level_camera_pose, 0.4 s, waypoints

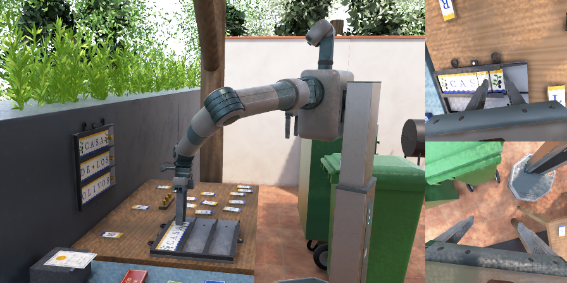R 483 331 2051, 0 100 0, -56 0 -83, 128. L -115 535 1237, -3 98 -22, 14 22 97, 46. Base. Camera 1367, 0 18 98, 100 -1 0
R621583763500600500444500417128 L471634559497598478514522597046 B500500500

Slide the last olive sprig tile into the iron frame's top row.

L471634557
